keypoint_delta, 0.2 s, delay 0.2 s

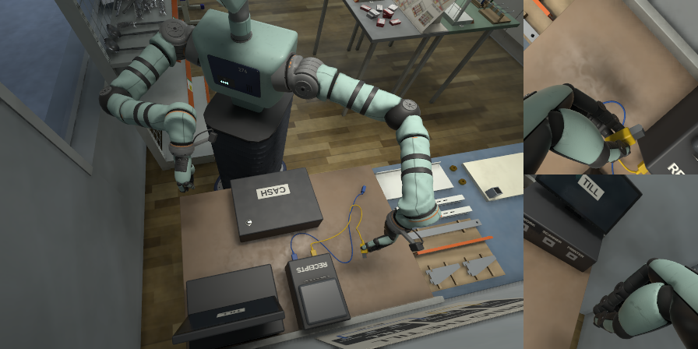R -198 672 340, 0 100 0, -14 0 -99, 0, tips 12 33 104, 18 40 105, 3 40 104. L 321 744 178, -75 60 -27, -60 -79 -9, 8, tips 12 -29 105, 19 -48 106, 4 -50 106. Base. Camera 926, 2 87 49, 100 -2 0

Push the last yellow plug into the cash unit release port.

R501500499499501500499501500t500504499i500500500m500500500 L501501499504506501495493500t502488496i499509497m500503499 B501488513
